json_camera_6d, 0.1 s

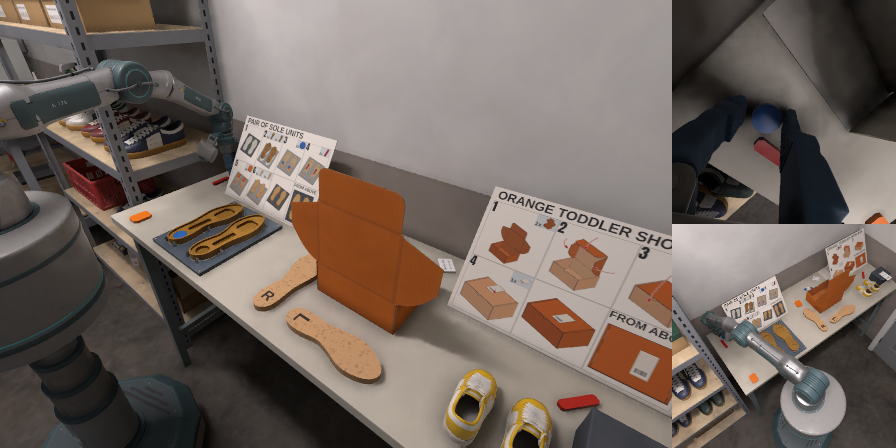R -407 -187 1373, 12 92 38, -12 40 -91, 46. Base. Camera 613, 1 -84 -54
{"arm": {"position": [-0.407, -0.187, 1.373], "rotation": [0.985, -0.061, -0.159, -0.122, 0.395, -0.910], "gripper": 0.046}, "base": [0.000, 0.000, 0.000]}

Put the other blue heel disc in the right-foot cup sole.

{"arm": {"position": [-0.407, -0.188, 1.376], "rotation": [0.985, -0.061, -0.158, -0.122, 0.395, -0.910], "gripper": 0.046}, "base": [0.000, 0.000, 0.000]}
